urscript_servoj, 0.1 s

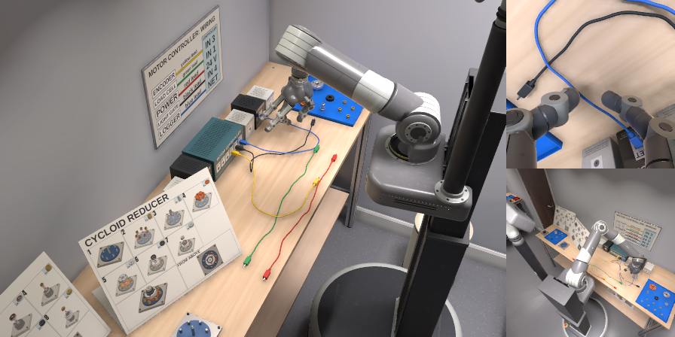R joints -6 61 -58 109 -92 -60 65, 483 -327 79, 7 -3 -100, 75 66 3, 24, tips 0 -24 176, 30 125 157, 0 23 178, -30 125 157. Torso joints 871. Camera 126 1300 1346, 23 -70 -68, -96 -30 -1
servoj([-0.1029, 1.0580, -1.0084, 1.9025, -1.6059, -1.0470, 1.1352])
rq_move(215)
set_thumb([0.000, -0.024, 0.176])
set_index([0.030, 0.125, 0.157])
set_middle([0.000, 0.023, 0.178])
set_ring([-0.030, 0.125, 0.157])
set_torso([0.871])

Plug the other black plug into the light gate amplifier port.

servoj([-0.0289, 1.0835, -1.0153, 1.8602, -1.6299, -1.0853, 1.2807])
rq_move(214)
set_thumb([0.000, -0.025, 0.176])
set_ring([-0.030, 0.124, 0.157])
